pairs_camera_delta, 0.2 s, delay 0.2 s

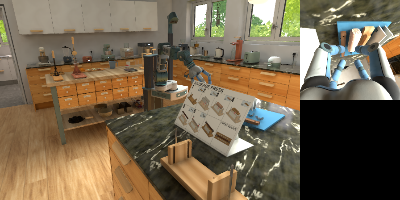R 388 -100 1407, 57 82 -2, 81 -57 -14, 47, tips 0 -33 157, 33 0 158, 0 33 158, -33 0 158. Base. Camera 553, -3 -95 -32

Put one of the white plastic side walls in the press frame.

position x=+39 y=+1 z=-2 rotation rx=-8.8 ry=-14.4 rz=+4.1 grip=+1 thumb thumb_x=+0 thumb_y=+0 thumb_z=+0 index index_x=+0 index_y=+0 index_z=+0 middle middle_x=+0 middle_y=+0 middle_z=+0 ring ring_x=+0 ring_y=+0 ring_z=+0
